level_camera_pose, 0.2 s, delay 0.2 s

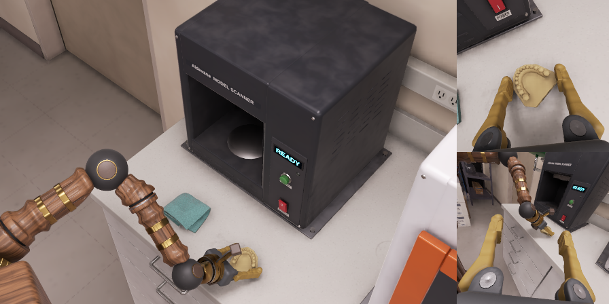R -66 1135 415, -17 6 98, 99 4 17, 100. L 12 1311 729, 63 60 49, 62 0 -79, 75. Camera 1334, -2 77 64, 100 2 0
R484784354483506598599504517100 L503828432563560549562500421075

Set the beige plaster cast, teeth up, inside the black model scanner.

L502815434562560551563500423066
